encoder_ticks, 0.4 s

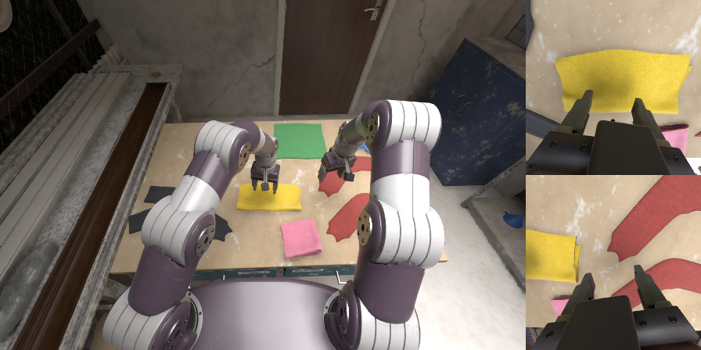R joints 8 38 11 91 3 34 -25, 524 -249 949, 10 2 -99, 24 -97 1, 66. L joints -24 54 7 77 0 42 12, 510 -10 892, 0 0 -100, -20 -98 0, 66. Torso joints 731. Base. Head 0 52. Camera 19 -1 1600, 62 0 -79, 0 -100 0
2141,2483,2172,3079,2085,2439,1766,66,1776,2658,2131,2928,2044,2523,2190,66,731,0,0,2048,2048,2639

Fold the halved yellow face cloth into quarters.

2159,2491,2168,3064,2074,2429,1901,66,1760,2683,2127,2900,2045,2529,2332,66,731,0,0,2048,2047,2639
